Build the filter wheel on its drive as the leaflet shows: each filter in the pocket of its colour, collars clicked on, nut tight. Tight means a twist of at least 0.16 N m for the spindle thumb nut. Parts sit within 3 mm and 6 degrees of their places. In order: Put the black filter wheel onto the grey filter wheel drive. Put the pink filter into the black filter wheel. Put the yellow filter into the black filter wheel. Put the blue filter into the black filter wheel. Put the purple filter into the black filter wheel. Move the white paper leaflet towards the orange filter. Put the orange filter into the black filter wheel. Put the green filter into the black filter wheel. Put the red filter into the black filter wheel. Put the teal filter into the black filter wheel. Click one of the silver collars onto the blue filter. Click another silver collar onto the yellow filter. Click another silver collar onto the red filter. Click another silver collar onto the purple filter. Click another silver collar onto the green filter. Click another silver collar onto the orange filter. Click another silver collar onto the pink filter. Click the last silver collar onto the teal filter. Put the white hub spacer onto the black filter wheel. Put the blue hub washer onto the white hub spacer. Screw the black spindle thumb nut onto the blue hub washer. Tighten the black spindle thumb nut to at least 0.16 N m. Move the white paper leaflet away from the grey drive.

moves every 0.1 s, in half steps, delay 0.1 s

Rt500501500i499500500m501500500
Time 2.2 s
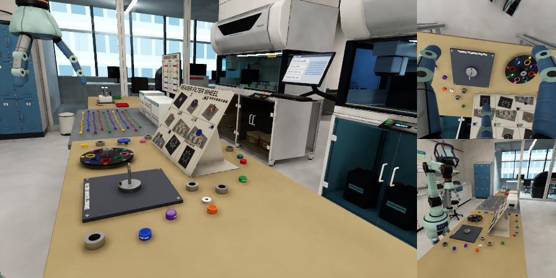C516 R403510395499600500496500600142t500418647i571541647m429541647e317441395

R500502503t500512500i490494500m510494500
R502506507
R502512513t500510499i491495499m509495499
R503516518t500507499i491495499m509495499
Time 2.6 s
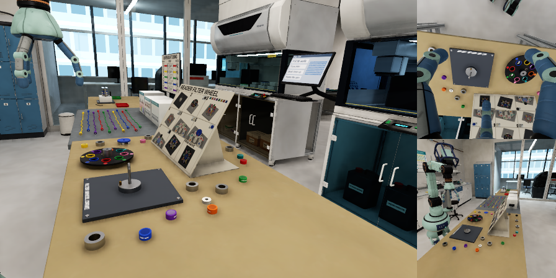C516 R404511396499600500496500600125t500429647i561535647m439535647e317441395

R502520525500502500500t500506500i490495500m510495500
R503524530500504500500t500505500i490494500m510494500
R505528534500506500500t500506500i489494500m511494500
R504530538500508500500t500507500i490494500m510494500
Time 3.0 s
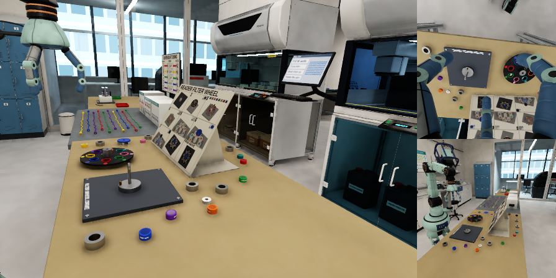C516 R404516402499600499498501600103t500437647i550529647m450529647e318441394

R504532541501508498500t500508500i490494500m510494500
R504534541503508500500t500509500i490494500m510494500
R505534539502510501500t500509500i490494500m510494500
R507532541500510500500t500509500i490494500m510494500
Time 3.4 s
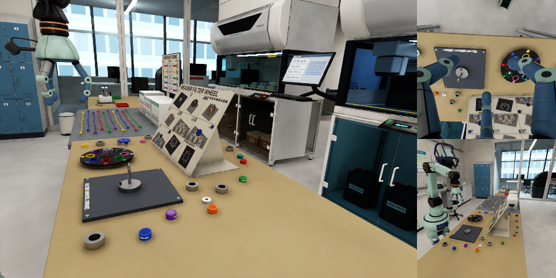C516 R405523411499600500505501600077t500447646i537522647m463522647e322441394

R506532542501510498500t500511500i491495500m509495500
R504534541501510498500t500512500i496497500m504497500
R504534541501508498500t500512500i497498500m503498500
R504534541500508500500t500501500i498499500m502499500
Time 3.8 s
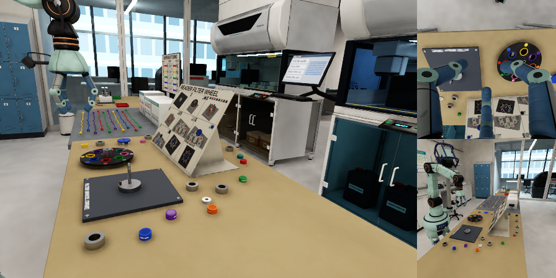C516 R406531420500600499512501599054t500461647i529516647m471516647e327442395

R504534541502510501500t500508498i486492496m514492496
R505534539503510500500t500505500i499500500m501500500
R505532539501508498500t500511498i490494496m510494496
R504532541500508500500t500501501i506503502m494503502
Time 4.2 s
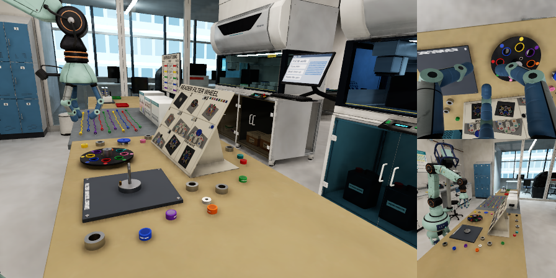C516 R408538429500600500519500598039t500469646i522513645m478513645e332444398

R504534544500510500500
R506534542501510498500i507504502m493504502
R505534539503510500500
R505532539503508500500t500499500
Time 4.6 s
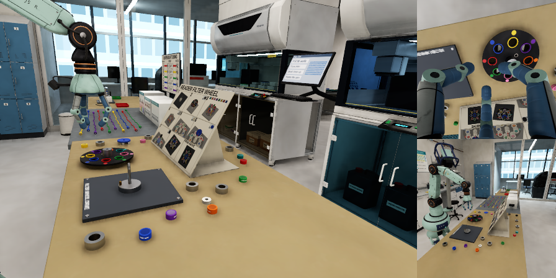C516 R409546438500600499526501596045t500470647i526515647m474515647e338446402

R504534541500508500500
R504534541500510500500
R505532539501510498500
R505530537501508498500
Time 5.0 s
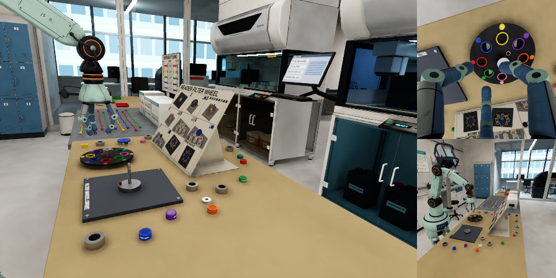C516 R410553447500600499533501594047t500469647i527515647m473515647e344448407

R503526532
R503522530500504500500
R504520525
R503518521
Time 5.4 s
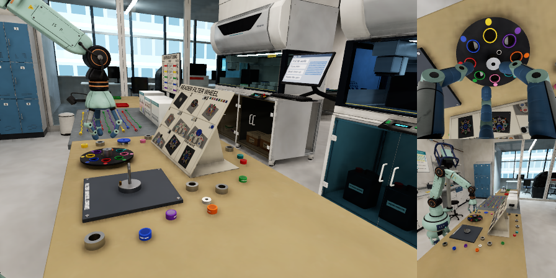C516 R411559454500600499537501593047t500469647i527515647m473515647e349451411

R501514517
R501508511
R500506506
hold
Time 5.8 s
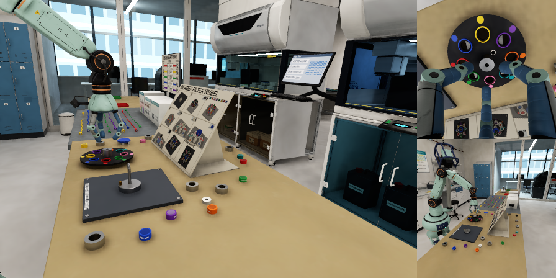C516 R411561457500600499537501593047t500469647i527515647m473515647e351453414

hold
R500502500
R502516501
R503532500
R503544500
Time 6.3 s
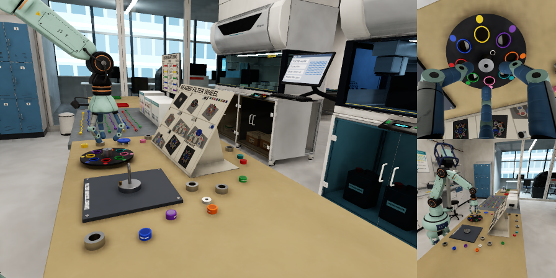C516 R411563457500600499537501593047t500469647i527515647m473515647e352454414

R502546501
R500538500
R500528500503500500500
R500514500
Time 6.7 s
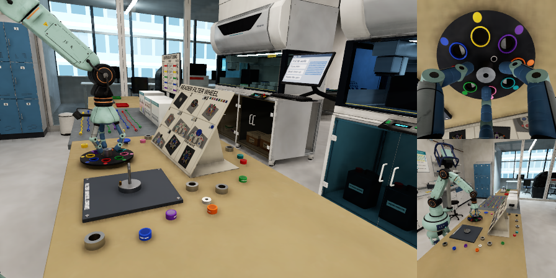C516 R412572457500600499537501593047t500469647i527515647m473515647e356457417

R500504500
hold
Rt500505500i496498500m504498500
hold
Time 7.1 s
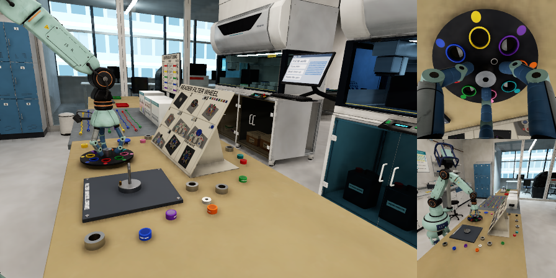C516 R412574458500600501537499593046t500469647i527515647m473515647e357457417

Rt500505500i496498500m504498500
Rt500505500i496498500m504498500
Rt500505500i496498500m504498500
Rt500505500i496498500m504498500
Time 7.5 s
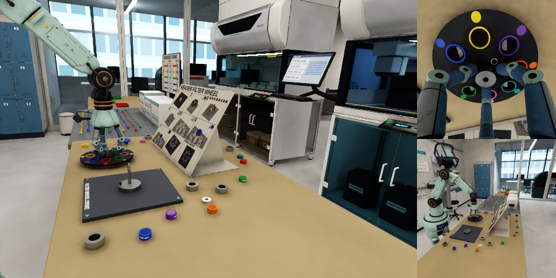C516 R412574458500600501537499593034t500476647i522513647m478513647e356457417

Rt500499500i496498500m504498500
Rt500499500i496497500m504497500
Ri496497500m500499500
Rt500504498i496498498m504498498
Rt500511496i489494494m513493494
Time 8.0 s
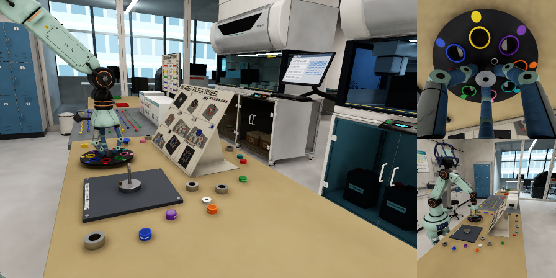C516 R412574458500600501537499593028t500477646i518510647m481511647e356457417

Rt500515494i484491491m518490491
R500498500t500515493i482490489m520489489
R501482498
R502464494t500514494
R510448480500494500500t500516493i479488488m522488488
R520438465498484499500t500518491i477487485m524487485
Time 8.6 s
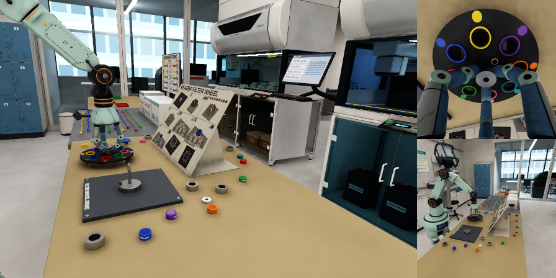C516 R412571457500600501537499593025t500479646i517510646m482510646e355456416

R528442453498474499500t500520490i475485483m526486483
R529456446500468500500
R533462444500466500500
R533466444498466499500
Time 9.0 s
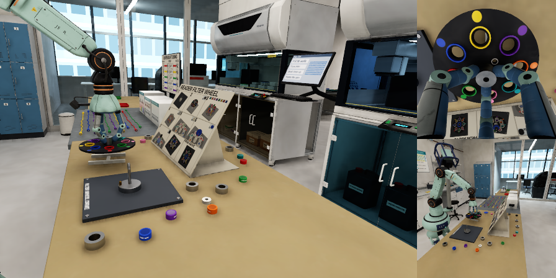C516 R417559447500600501520499598025t500479646i517509646m483509646e352452410

R533472441497464500500
R534476440499464502500
R534480440500466500500
R534482437498464499500
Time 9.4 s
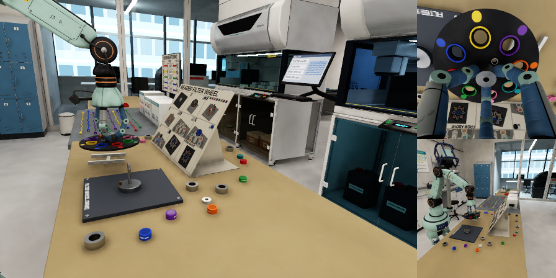C516 R425553435499600501493499600025t500479646i517509646m483509646e352452406

R536486435498464499500
R537492437498466499500
R537496437498466499500
R536498435498466499500i474486483m526487483
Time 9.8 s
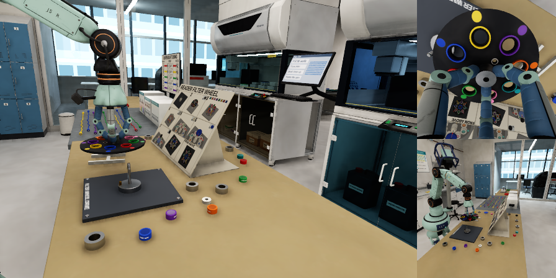C516 R432551420500600501467499594025t500479646i517509646m483509646e355453402

R536504435498474499500
R534508440498484499500
R524516457500492500500
R514518478
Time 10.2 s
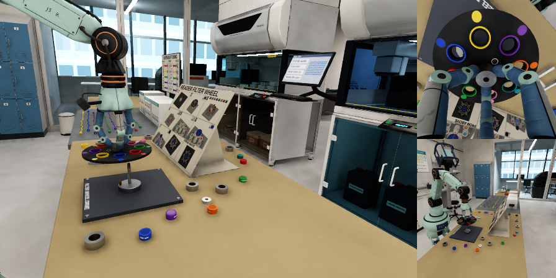C516 R440552406500600500449500586025t500479646i517509646m483510646e360456399

R505512491
R500502497498500499500
hold
hold
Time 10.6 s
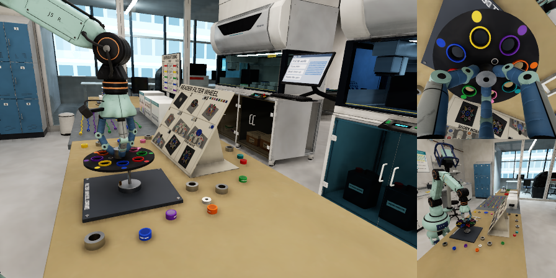C516 R442555403500600500448500585025t500479646i517509646m483510646e362458398

Rm526488484
R504498498
R508498497
R510498495
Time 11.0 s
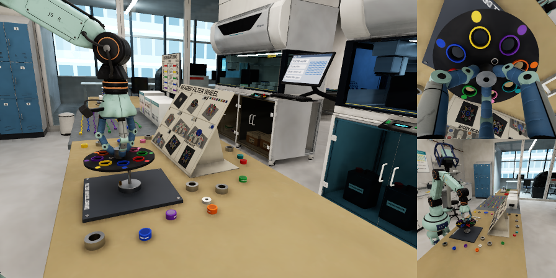C516 R443555403500600500448500585025t500479646i517510646m483510646e363458398

R510498495
R510498495
R510498495
R510498495
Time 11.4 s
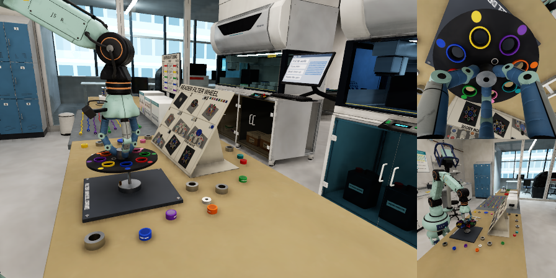C516 R445555402500600500448500585025t500479646i517510646m483510646e364459398

R510498495
R508500494
R508500494499500502500
R510500495
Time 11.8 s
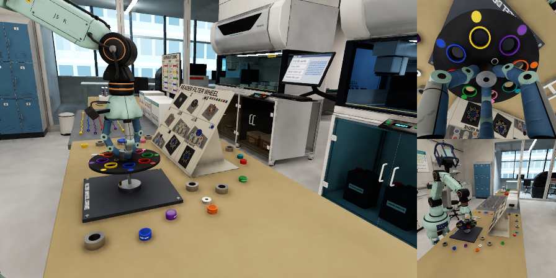C516 R447555401500600500448500585025t500479646i517510646m483510646e366460397

R508500497
R507502495
R505504497
R503506500
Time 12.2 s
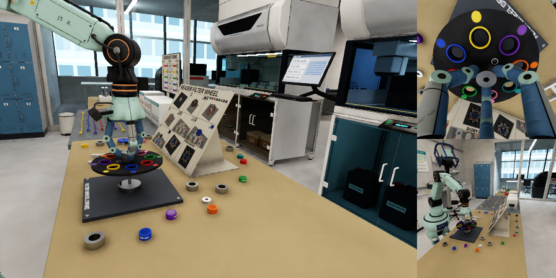C516 R449556400499600500448500585025t500479646i517510646m483510646e368462397

R500508500
R498510499
R500508500
R500508500
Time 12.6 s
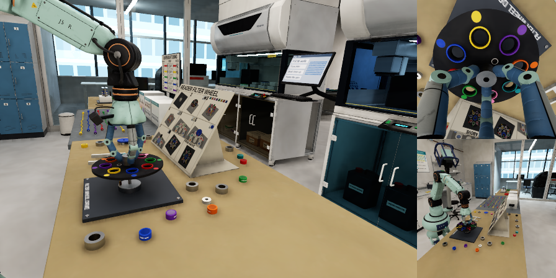C516 R449559400499600500448500585025t500479646i517510646m483510646e369462397

R500508500
R500508500
R500508500i473487483
R499508502
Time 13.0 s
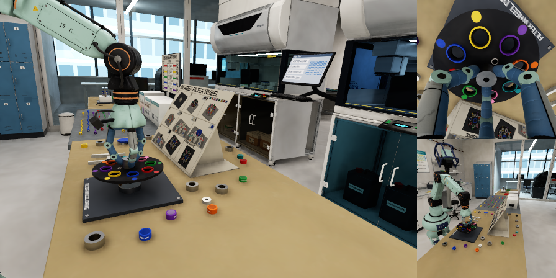C516 R449561400499600500448500585024t500479646i517510646m483510646e370463397

R500498500
hold
hold
hold
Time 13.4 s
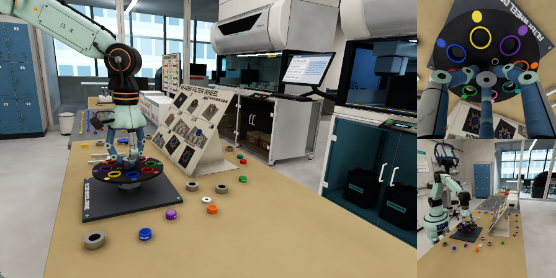C516 R449561400499600500448500585024t500479646i517510646m483510646e370463397

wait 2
Ri474487484m527488484
R500500500
R499502502
R499504502
R500504500
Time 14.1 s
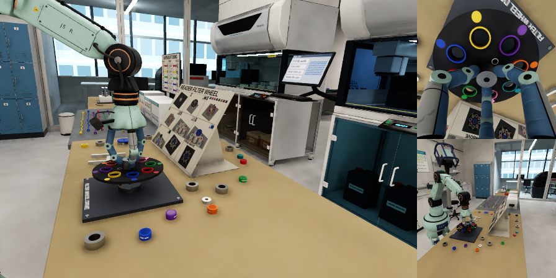C516 R449561400499600500448500585025t500480646i517510646m483511646e370463397

R500504500
R500504500
R500504500
R500504500
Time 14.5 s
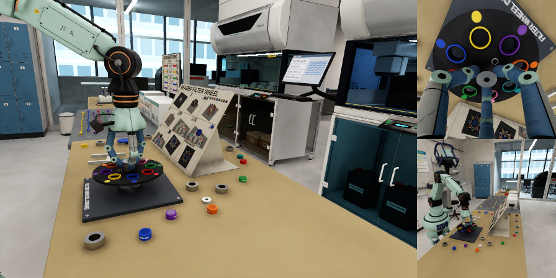C516 R449563400499600500448500585025t500480646i517510646m483511646e370464397

R500504500
R500504500
R500504500
R500504500
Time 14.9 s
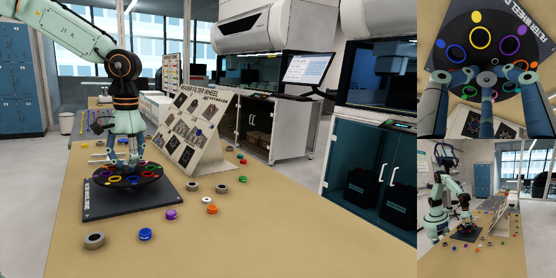C516 R449564400499600500448500585025t500480646i517510646m483511646e371464397

R500506500
R499506502
R500504500i473487482
R500502500
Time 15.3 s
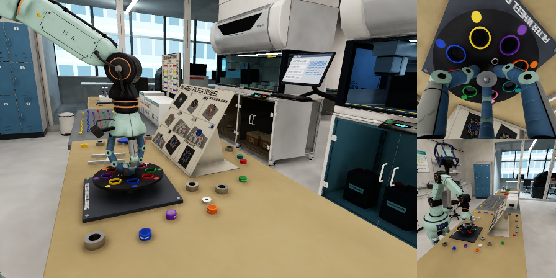C516 R449566400499600500448500585025t500480646i517510646m483511646e371465397

R500504500
R500504500
R500504500
R499504502
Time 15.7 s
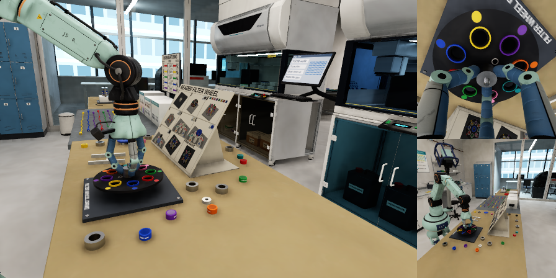C516 R449567400499600500448500585025t500480646i517510646m483511646e372465397

R499504502
R500504500
R500504500
R500504500
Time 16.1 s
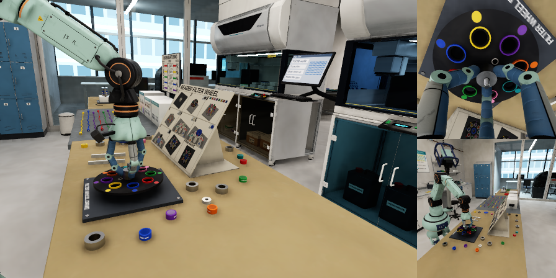C516 R449568400499600500448500585025t500480646i517510646m483511646e372465397

R499504502
R499504502
R500504500t501518491m527488483
R500504500
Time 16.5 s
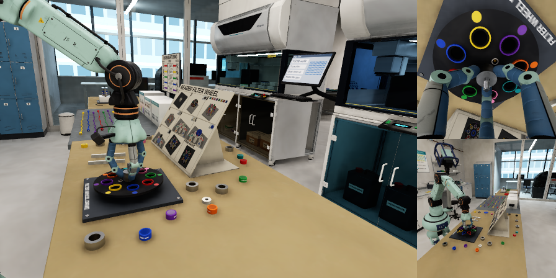C516 R449570400499600500448500585025t500480646i517510646m483511646e373466397

R500504500
R499504502
R499504502
R500504500
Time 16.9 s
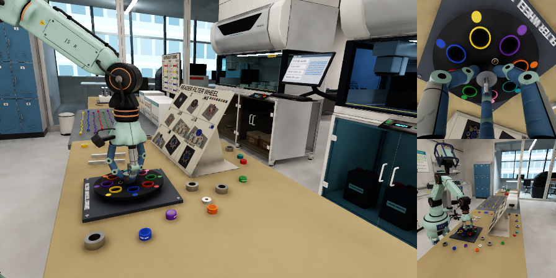C516 R449571400499600500448500585025t500479646i517510646m483511646e373466397

R500504500
hold
hold
R500502500
R498500499
hold
R499498502
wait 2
R502496501
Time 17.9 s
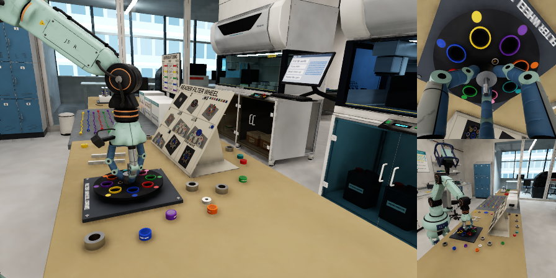C516 R449571400499600500448500585024t500479646i517510646m483511646e373466397

R503496503
R503500503
R500502503
R500504503
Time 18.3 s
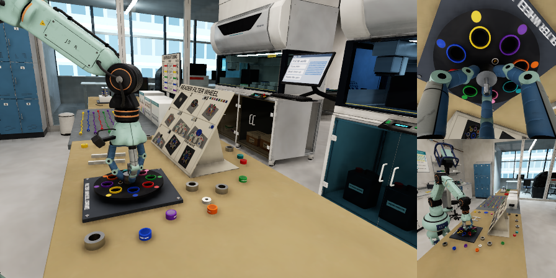C516 R449571400499600500448500585024t500479646i517510646m483511646e373467397

R502506501
R500506500
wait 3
R500504500
hold
hold
R502502501
R501500498
Rt501518492i472488483m526488485
R503498500
R500498497
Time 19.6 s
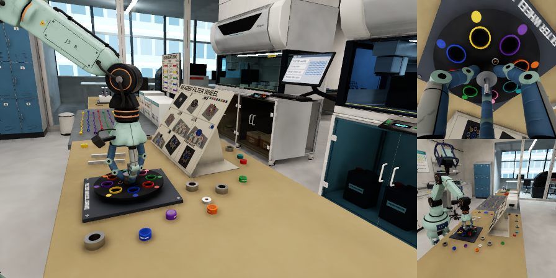C516 R449571400499600500448500585024t500480646i517510646m483511646e373467397

hold
R498498499
R497496500
R497498500
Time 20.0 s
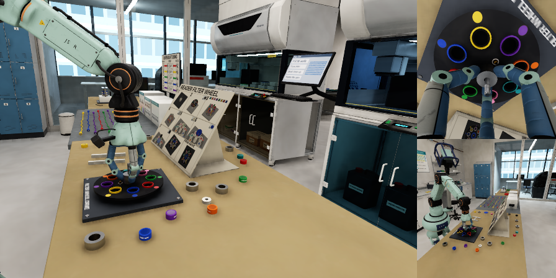C516 R449571399499600500448500585025t500480646i517511646m483511646e373466397

R498502499t501517491i472486481m527488483
R498504499
R498504499t501517491i472487482
Rt501517492i473487483
R497502500
R496500502
Rt501517491i472487482
R496500505t501517492i471486481
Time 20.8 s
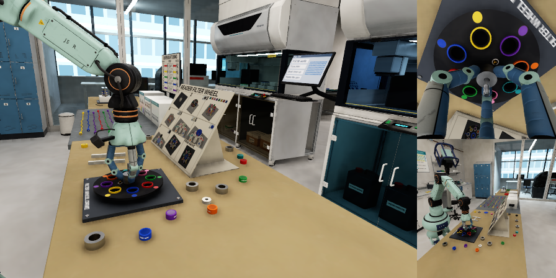C516 R449571399499600500448500585025t500480646i517511646m483511646e373466397

R497498503
R497500500
R500502500t501517492i472487482
R500502500t501517491
R500504500t501517491i473487483
R499504502
R499502504
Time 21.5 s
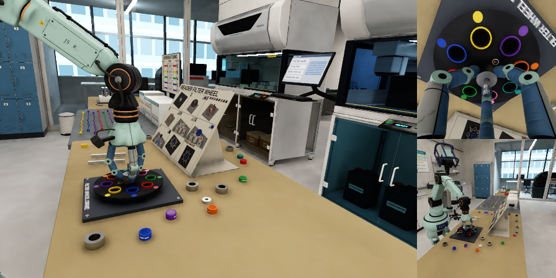C516 R449571400499600500448500585024t500480646i517511646m483511646e373466397

R500500506
R500500506
R500498506
R502498501
R502500501
R502502501
